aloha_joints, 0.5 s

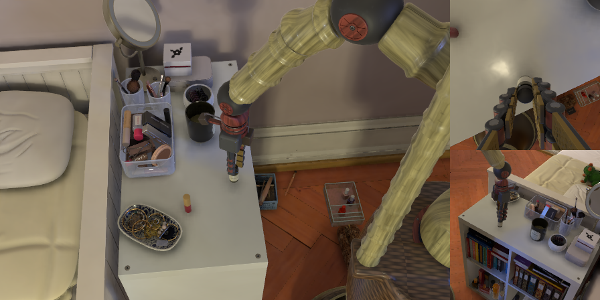R joints -63 25 37 88 -1 29 168, 287 499 96, 1 0 -100, 97 -24 1, 20. Torso joints 266. Camera -471 441 1192, 59 6 -80, 10 -99 -1
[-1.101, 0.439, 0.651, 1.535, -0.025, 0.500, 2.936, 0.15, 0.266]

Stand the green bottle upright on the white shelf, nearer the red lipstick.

[-1.293, 0.369, 0.691, 1.627, -0.007, 0.447, 2.945, 0.06, 0.266]
